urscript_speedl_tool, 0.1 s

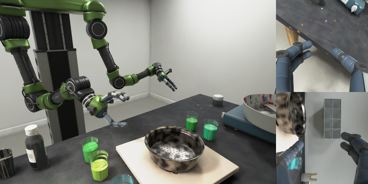R -53 253 544, 88 -3 -48, 3 -99 11, 79, tips 0 -49 146, 12 48 147, -12 47 147. L 251 358 1155, 59 61 -54, -44 -32 -84, 42, tips 0 30 146, 12 -29 147, -12 -29 147. Camera 436, 0 31 95, 100 1 0

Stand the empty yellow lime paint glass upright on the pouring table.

speedl(in_tool([-0.052, -0.002, -0.022, 0.08, -0.34, 0.65]), a=5) # right
rq_move(94) # right
set_thumb([0.000, 0.000, 0.000]) # right
set_index([0.000, 0.000, 0.000]) # right
set_middle([0.000, 0.000, 0.000]) # right
speedl(in_tool([0.000, 0.000, 0.000, 0.00, 0.00, 0.00]), a=5) # left
rq_move(168) # left
set_thumb([0.000, 0.000, 0.000]) # left
set_index([0.000, 0.000, 0.000]) # left
set_middle([0.000, 0.000, 0.000]) # left
